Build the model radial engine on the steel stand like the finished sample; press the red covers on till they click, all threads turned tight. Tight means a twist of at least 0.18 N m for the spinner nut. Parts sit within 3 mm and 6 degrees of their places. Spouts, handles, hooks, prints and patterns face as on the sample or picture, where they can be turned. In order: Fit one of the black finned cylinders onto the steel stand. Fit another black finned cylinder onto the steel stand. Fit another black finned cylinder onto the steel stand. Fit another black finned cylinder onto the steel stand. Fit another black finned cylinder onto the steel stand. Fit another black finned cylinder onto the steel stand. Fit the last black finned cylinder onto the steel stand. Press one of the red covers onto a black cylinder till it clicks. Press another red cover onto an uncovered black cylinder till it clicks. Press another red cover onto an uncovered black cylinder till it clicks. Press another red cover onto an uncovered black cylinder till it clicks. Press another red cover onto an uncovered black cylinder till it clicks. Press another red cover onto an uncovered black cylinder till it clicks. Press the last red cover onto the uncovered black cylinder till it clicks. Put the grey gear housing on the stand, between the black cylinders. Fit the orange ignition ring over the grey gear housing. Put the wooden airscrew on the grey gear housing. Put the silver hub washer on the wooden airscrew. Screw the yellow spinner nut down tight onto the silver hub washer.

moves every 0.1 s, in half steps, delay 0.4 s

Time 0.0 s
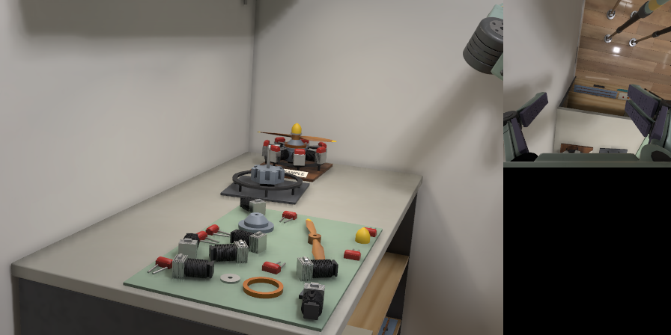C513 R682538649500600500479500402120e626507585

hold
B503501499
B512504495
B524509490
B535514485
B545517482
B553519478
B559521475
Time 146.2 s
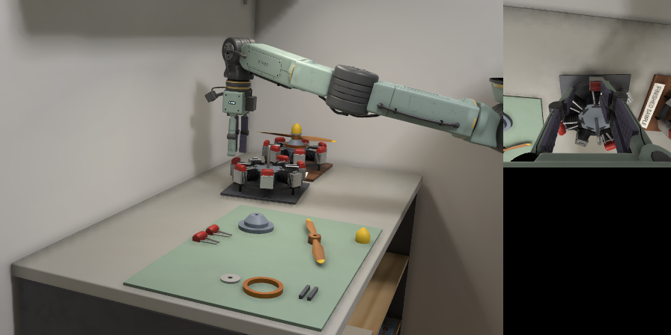C513 R490580636499600500529500596044e552533571

R482512369498508499500
R481514371500508500500
R481512371500508500500
R481512368498508499500e521514446
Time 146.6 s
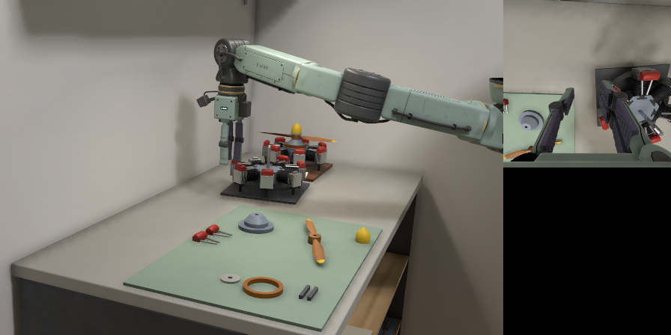C513 R487581610499600500535500594044e554534551

R482514374498508499500
R483516372498508499500
R482514374500508500500
R483514381500508500500
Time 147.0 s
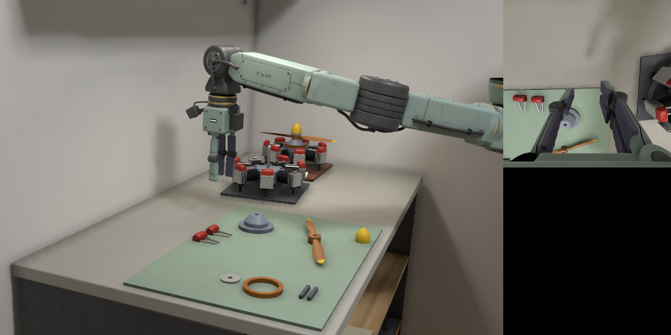C513 R483584582499600500541500591044e560535535

R487516403
R491516435497504501500
R496514464
R498514486
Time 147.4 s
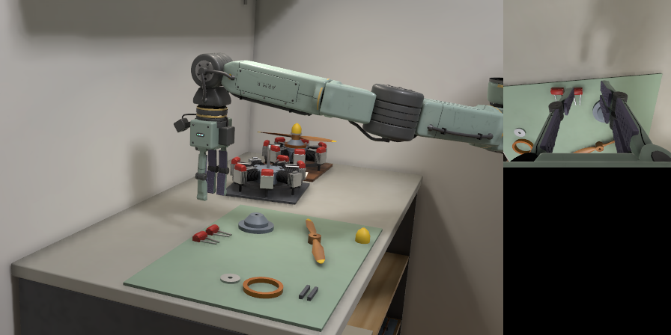C513 R479587554500600500546500589044e564538526

R498514495500500500500
hold
R499502502
hold
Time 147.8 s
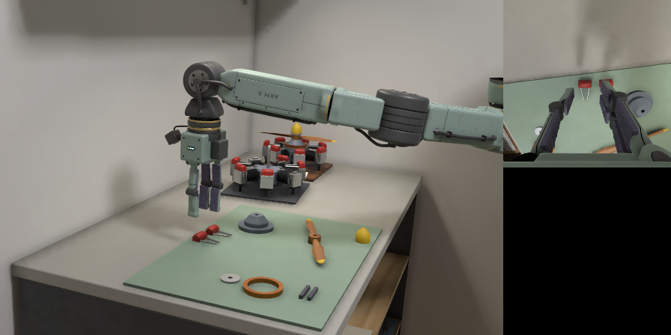C513 R477590539500600500549500587044e566540523

hold
hold
R500510500500498500490
R500522500
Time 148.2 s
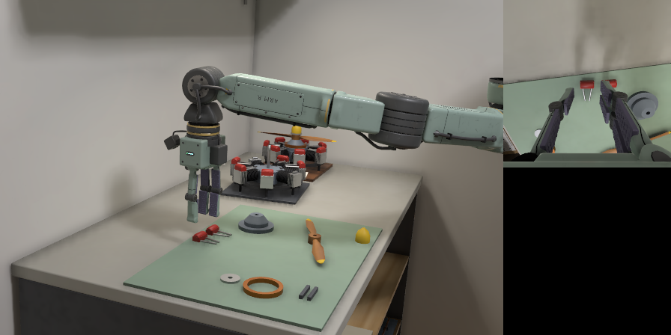C513 R477592538500600500549500587044e565540523

R500534500500498500500
R500538500
R500538500
R500530500
R502518501
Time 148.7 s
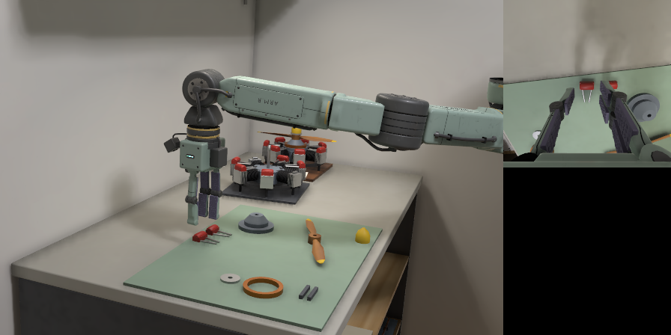C513 R477594538500600500549500587040e566542523

hold
R500502500
hold
hold
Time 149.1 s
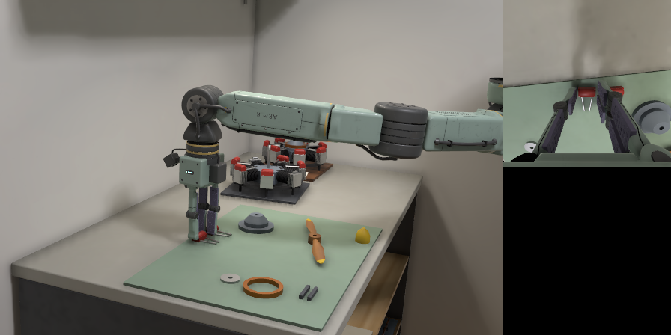C513 R477602538500600500548500588034e566545522

R500500500500500500483
hold
hold
hold
hold
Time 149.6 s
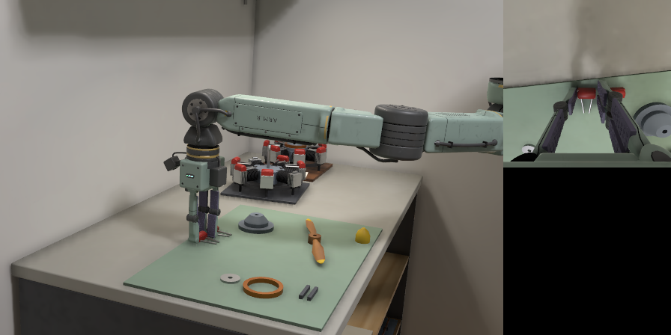C513 R477603539500600500548500588034e566546522

hold
hold
hold
R500490500
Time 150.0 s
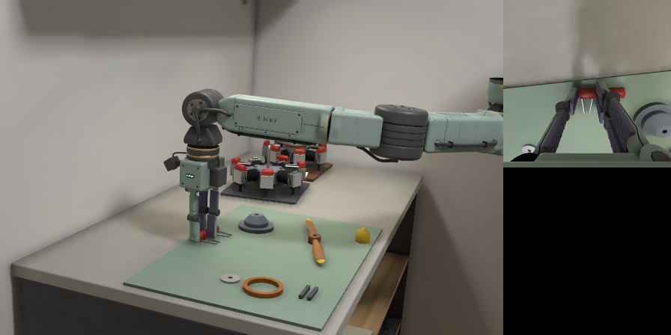C513 R477603539500600500548500588029e566546522

R500476500
R502460510
R507446526500504500500
R511442553500508500500
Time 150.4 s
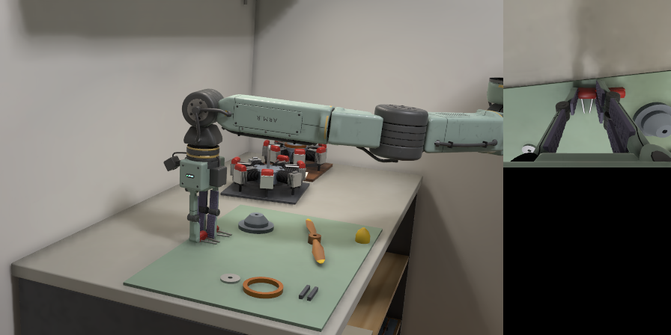C513 R477603539500600500548500588029e566546522

R518450579500512500500
R522460601500516500500
R525466612501518498500
R528470616501520498500
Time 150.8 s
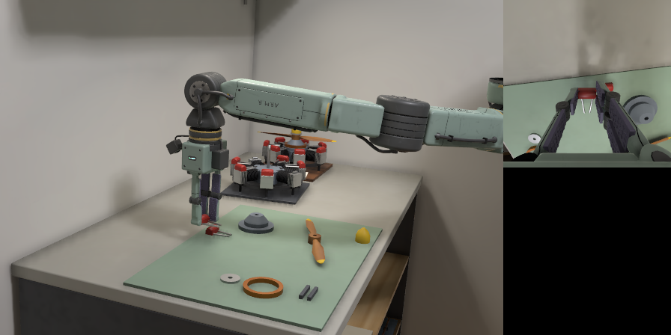C513 R478593542500600500550500587029e566542522

R528472623501520498500
R528474623500520500500
R528476620500520500500
R527474622501520498500e477494558
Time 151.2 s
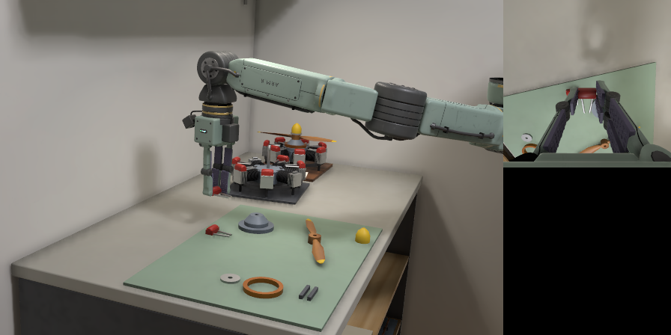C513 R483585564500600500560500580029e564537526

R528474625501520498500
R528474625500520500500
R528474623500520500500
R528472623502520501500
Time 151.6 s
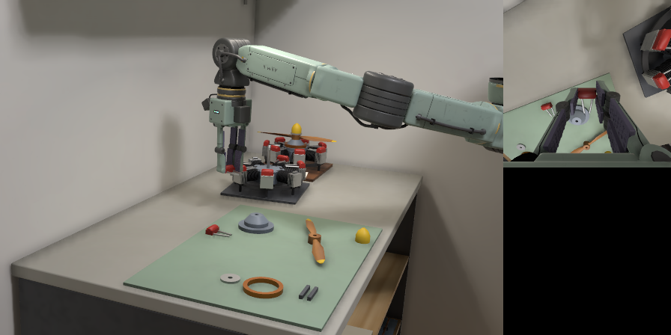C513 R489579591500600499571501570029e560533535

R527474622502520501500
R528476623500520500500
R529482619500518500500
R526492615502518501500
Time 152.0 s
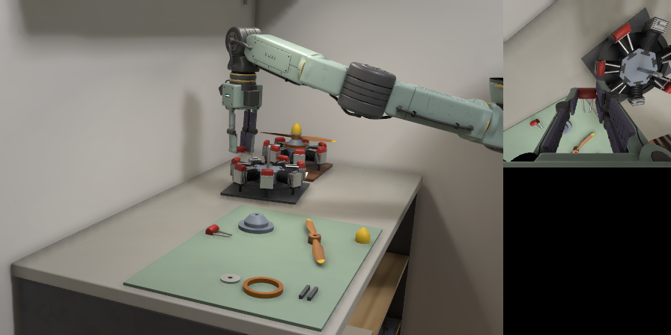C513 R495573617500600499581500559029e555531551

R523508602502516501500
R517524576500512500500
R510536546500508500500
R505540521502504501500
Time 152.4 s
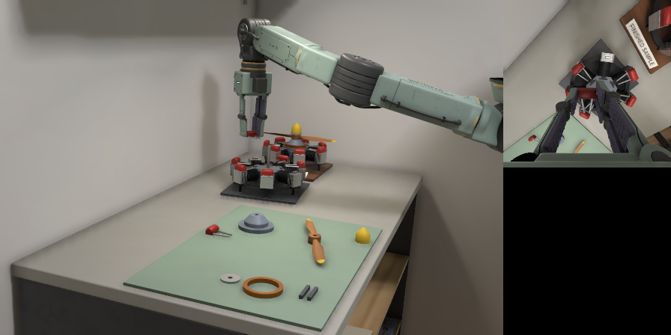C513 R501569644500600499589500547029e553528571

R501536507
R500528500
R500526500
R500522500
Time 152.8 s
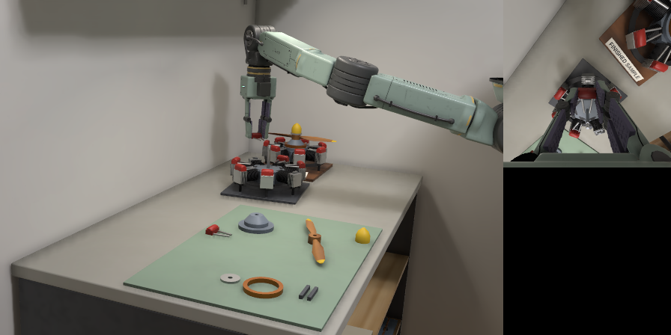C513 R504574658500600499592500539029e553530585

R500522500
R500518500
R498514499
R499508497
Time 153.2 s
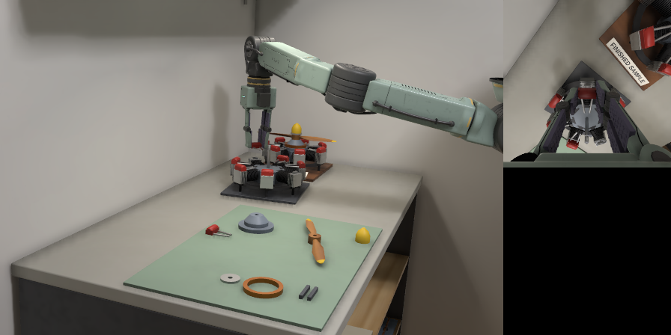C513 R504581658500600500592500539029e553533584

hold
hold
hold
R502506501
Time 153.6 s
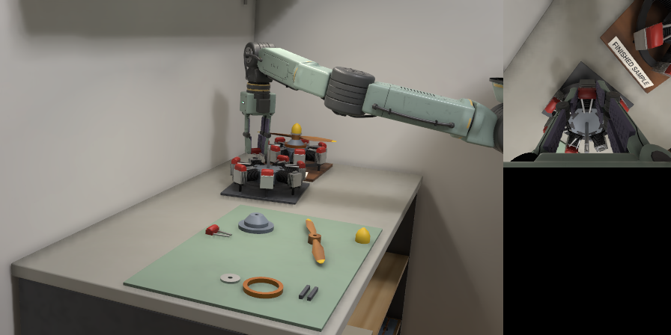C513 R504584658500600500592500539029e552535583

R502510501498500499500
R501510498
R500510500
R500510500
R500512500
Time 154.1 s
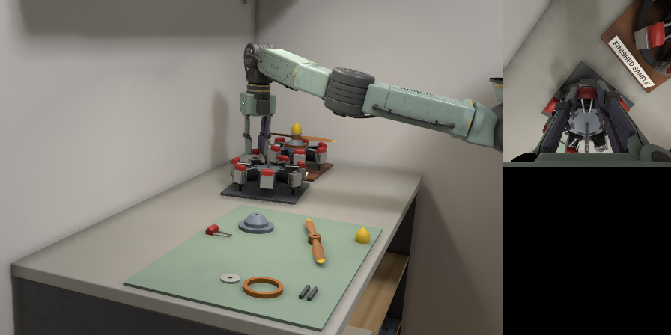C513 R504585658500600500592500539029e552536583

R500514500
R500518500
R500524500
R498530499
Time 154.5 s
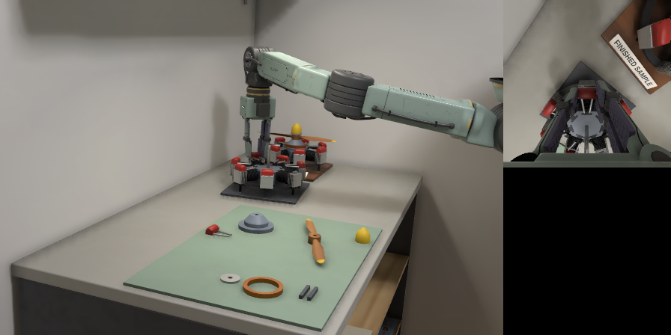C513 R504587658500600499592500539029e552537583

R500530500
R500528500
R500522500
R500512500
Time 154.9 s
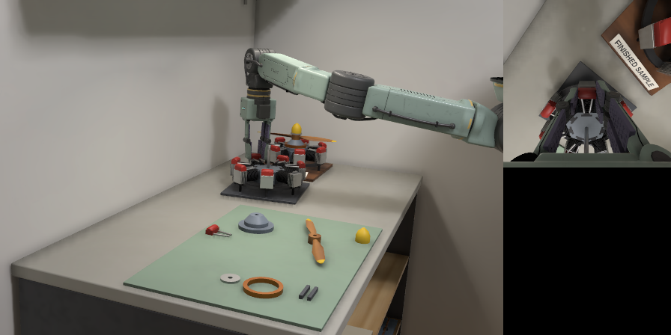C513 R504588658500600500592501539029e552537582

R500504500
R501498498
R501494498
hold
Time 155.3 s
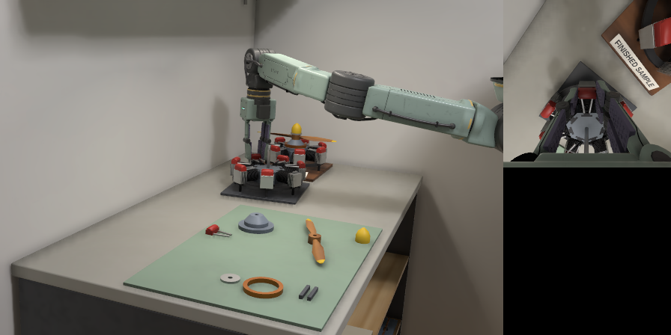C513 R504588658500600499592501539029e552537583

R500494500
hold
hold
hold
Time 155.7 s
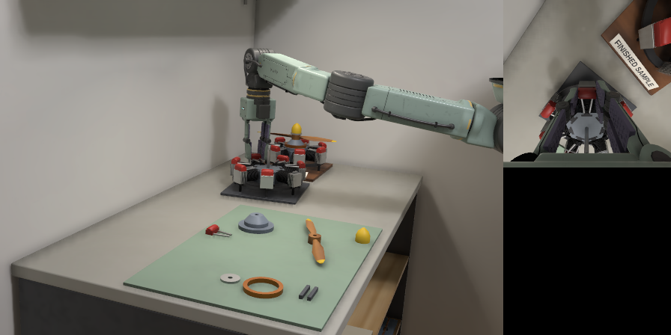C513 R504588658500600500592500539029e552537582

hold
R501504498
R501508498
hold
R500506500
hold
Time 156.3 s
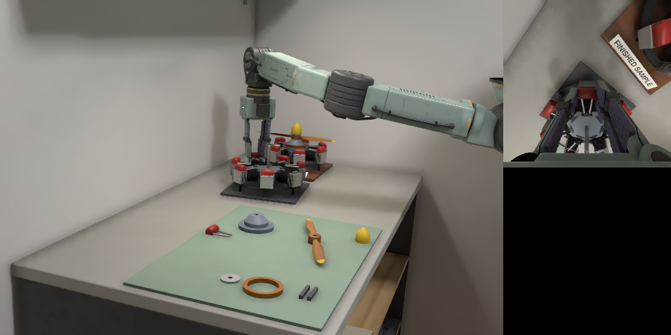C513 R504587658500600499592500539029e552537583

hold
R501504498500500500516
hold
hold
hold
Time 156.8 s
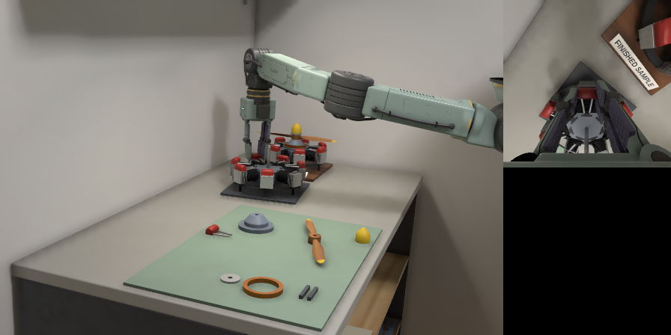C513 R504588658500600499592500539029e552537583

hold
hold
R499492502
R499478502
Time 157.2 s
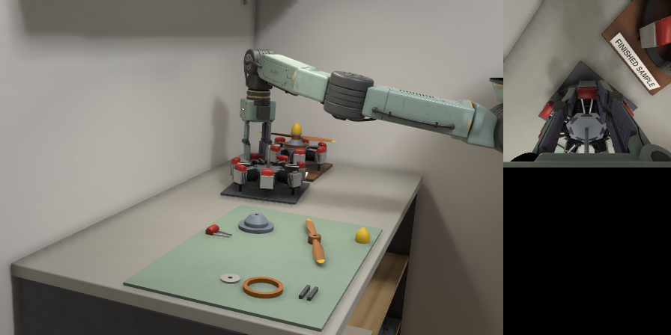C513 R504589658500600499592500539039e552537582

R498454495
R496432482500498500500
R491428457500492500500
R487438430500486500500
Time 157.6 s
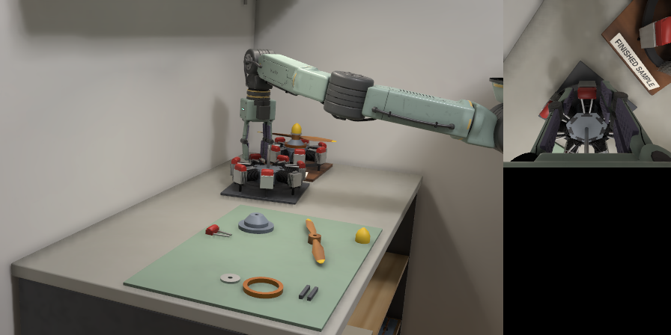C513 R504588658500600499592500539045e552537582

R481462407500482500500
R478488391498480499500
R475504383498478499500
R475516379501476498500e509514405
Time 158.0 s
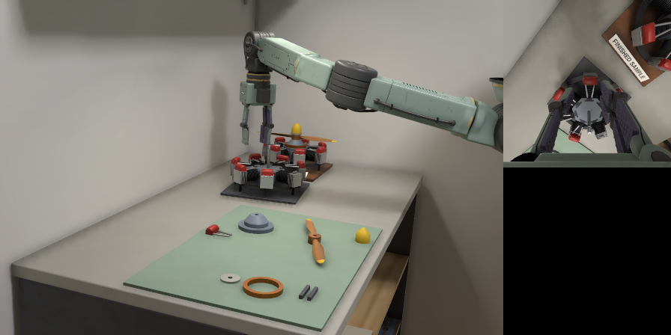C513 R503575654500600500591500541045e553531580

R474522376501476498500e512520407
R474524376500476500500
R476522382500478500500
R476522377498478499500
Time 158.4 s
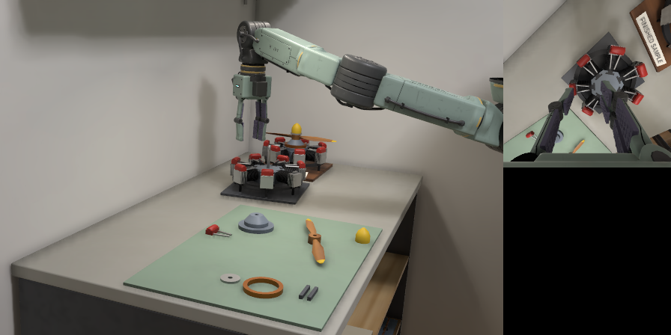C513 R499571632500600499584501554045e554528563

R474522376498476499500
R475524379500476500500
R475524379500478500500
R476524377500478500500
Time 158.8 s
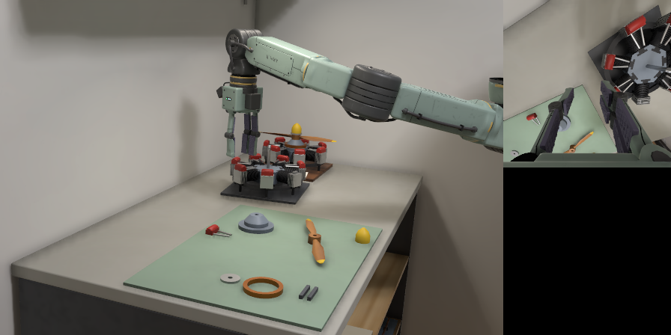C513 R494576605500600500573500568045e557532543

R478526382500478500500
R478528391497478501500
R480532404497482501500
R488532433500488500500
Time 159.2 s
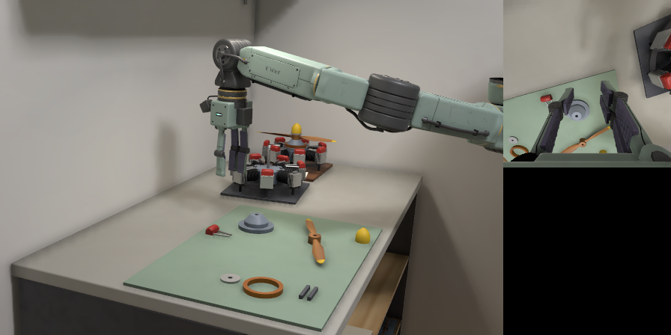C513 R488581578500600500560500580045e563534530

R491530457500492500500
R496522482
R498516495
R500508500
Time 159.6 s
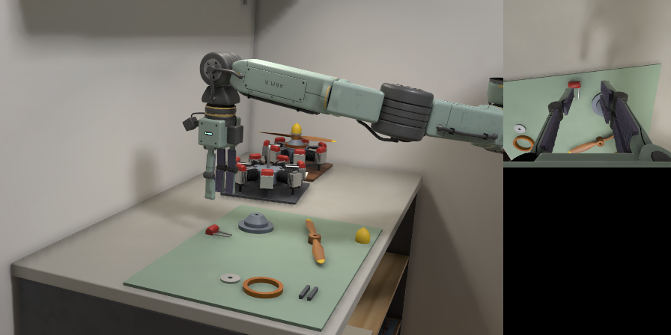C513 R484587555500600500547500588045e567537522

hold
hold
R500500500
hold
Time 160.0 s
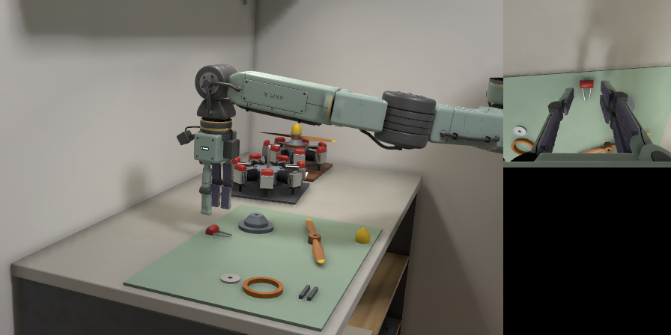C513 R483592549500600500544500590045e568540520

hold
R500510500500498500500
R500524500500496500500
R500536500
R500542500500498500500
R500538500
